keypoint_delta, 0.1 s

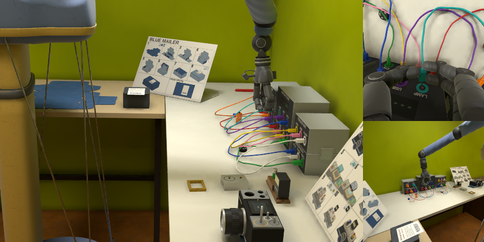R 340 537 1807, 10 98 -16, -14 17 98, 6, tips 0 -18 159, 15 6 160, -15 15 160. Base. Camera 640, 1 31 95, 100 -3 0

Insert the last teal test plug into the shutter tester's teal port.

R502507502499500506500498495t500515491i500488493m500487494 B500500500
